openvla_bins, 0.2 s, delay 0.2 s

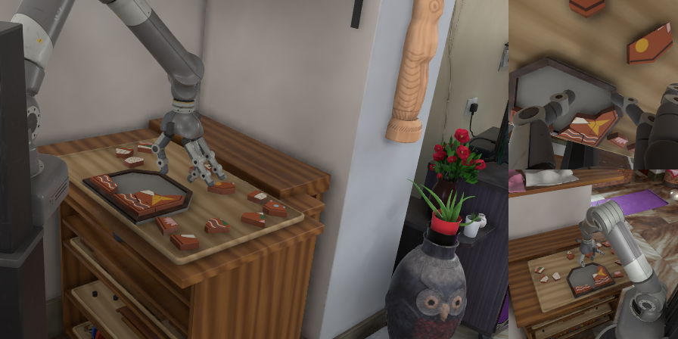R -212 5 1583, -12 93 34, 90 25 -36, 64, tips 0 -45 176, 30 123 159, 0 43 178, -30 122 160. Base. Camera 706, 10 -92 -38

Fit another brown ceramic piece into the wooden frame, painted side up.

164 133 141 122 184 148 109 128 128 128 128 129 127 128 128 128 128 128 128 128 128 128
